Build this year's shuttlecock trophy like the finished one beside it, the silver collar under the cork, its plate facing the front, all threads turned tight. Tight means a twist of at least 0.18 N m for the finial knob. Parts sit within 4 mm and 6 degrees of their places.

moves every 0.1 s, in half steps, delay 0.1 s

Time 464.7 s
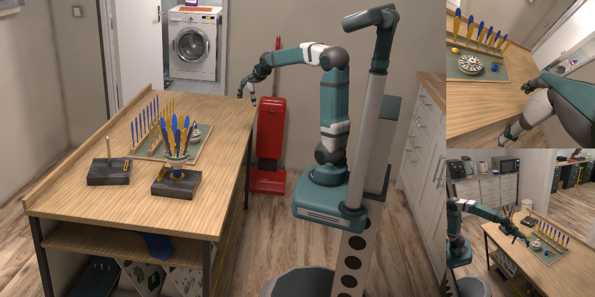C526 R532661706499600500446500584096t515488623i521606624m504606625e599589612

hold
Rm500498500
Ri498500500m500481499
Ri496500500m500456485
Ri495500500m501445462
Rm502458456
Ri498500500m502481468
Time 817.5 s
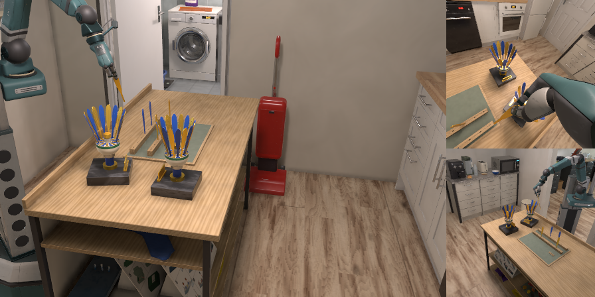C526 R400619646521588542526536410000t516538624i517550625m507545563e308534695

R463472424513536507500
R462482423513536507500
R462494423513536504500
R463510424511536503500
R463526424513536504500
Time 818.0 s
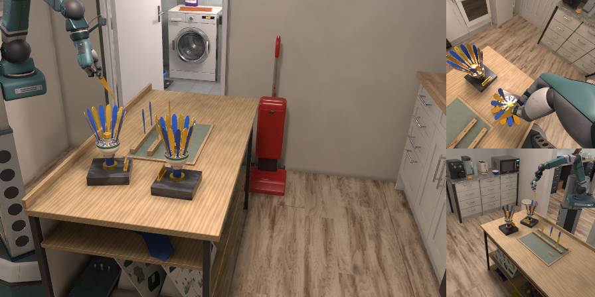C526 R391613626531585543493547412000t516538624i517550625m507545563e308536688

R463542424513536504500
R462554426511536503500
R460566433511536503500
R460574441513538504500
R460576455513536504500
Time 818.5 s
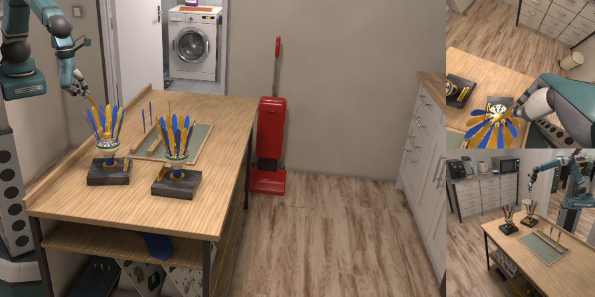C526 R382627608542582540463555425000t516538624i517551625m507545563e312542676

R460574470511534506500
R463568491511530506500
R470558507510526504500
R481550510506516503500
R491540505
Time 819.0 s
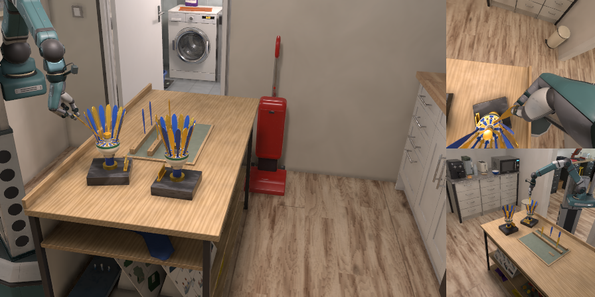C526 R373645603549580535442560445000t516538624i517551625m507545563e314548668

R497524503t501508497
R499508501500500500500
hold
hold
R503504497
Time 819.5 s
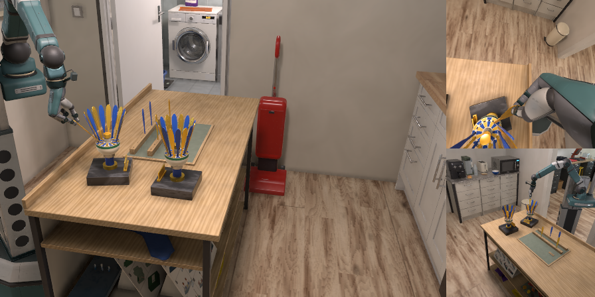C526 R372649604549580535441560446000t515538624i517550625m507545563e314549667

R503508494
hold
R501500499
hold
hold
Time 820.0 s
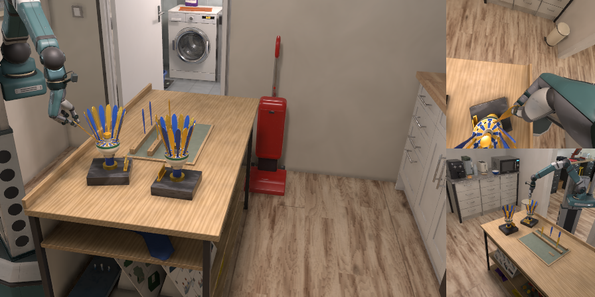C526 R373650603549580535441560445000t515538624i517550625m507545563e315550666

R500508500
R501514501
R501512501
hold
R507498504500498500500
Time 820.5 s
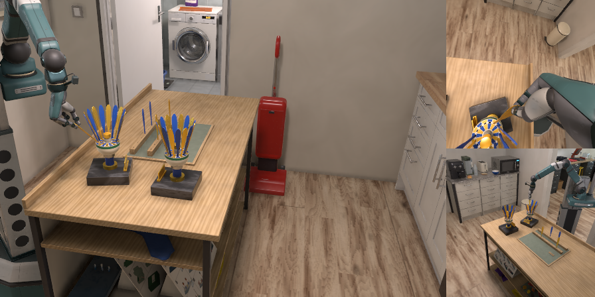C526 R373652603549580535441560445000t515538624i517550625m507545563e315550665

R514494509500496500500
R524490516500494500500
R531486523500492500500
R533488529500492500500
R532492530500492500500
